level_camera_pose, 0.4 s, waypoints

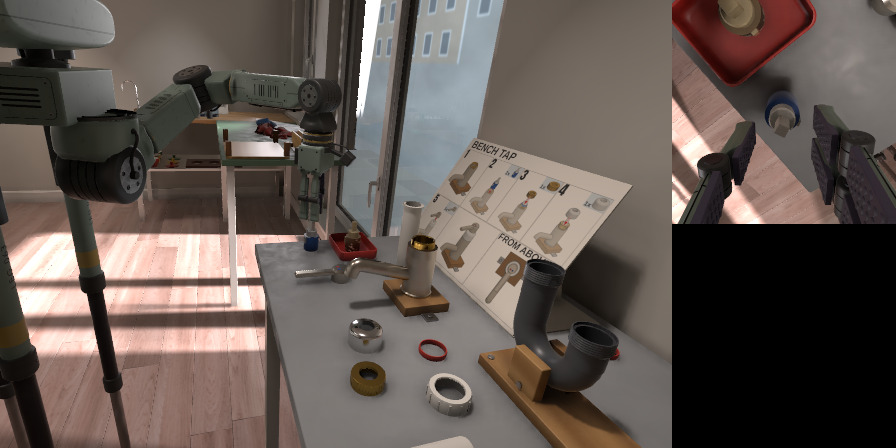R -29 300 849, 0 100 0, -35 0 -93, 42. Base. Camera 402, 2 37 93, 100 -7 0
R493575462500600500465500407042 B500500500

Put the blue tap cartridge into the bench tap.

R492586463500600500464500407042
